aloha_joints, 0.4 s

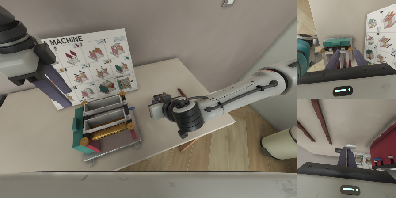R joints 92 28 -115 133 27 -75 -79, 440 -35 72, 66 24 -71, -33 94 1, 6. L joints 110 64 -88 121 -72 102 -6, 360 270 217, -1 0 -100, 91 42 0, 53. Torso joints 381. Base. Head 0 53. Camera 144 -1 491, 60 0 -80, 0 -100 0
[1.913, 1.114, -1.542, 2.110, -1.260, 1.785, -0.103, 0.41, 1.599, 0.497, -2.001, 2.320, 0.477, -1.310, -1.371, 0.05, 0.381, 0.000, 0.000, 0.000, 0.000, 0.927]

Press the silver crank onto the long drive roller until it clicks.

[1.914, 1.113, -1.541, 2.109, -1.259, 1.786, -0.102, 0.41, 1.627, 0.286, -1.878, 2.234, 0.636, -1.416, -1.348, 0.00, 0.381, 0.000, 0.000, 0.000, -0.002, 0.926]
